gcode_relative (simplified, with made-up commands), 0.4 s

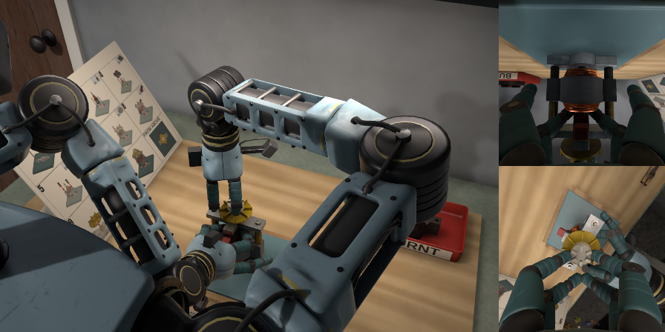R 446 -64 188, -1 0 -100, -89 -45 0, 24, tips 18 -21 130, 19 19 131, -19 6 127, -19 -6 127. L 441 -80 100, 89 -5 -45, 6 100 0, 112, tips 18 71 129, 19 -70 129, -19 -18 131, -19 16 131. Base. Camera -116 -324 780, 72 27 -64, 34 -94 -1

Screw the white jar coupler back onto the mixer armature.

T1 G91 G1 X15.4 Y-3.0 Z-0.1 A-0.4 B-0.1 C-49.9 S9.2
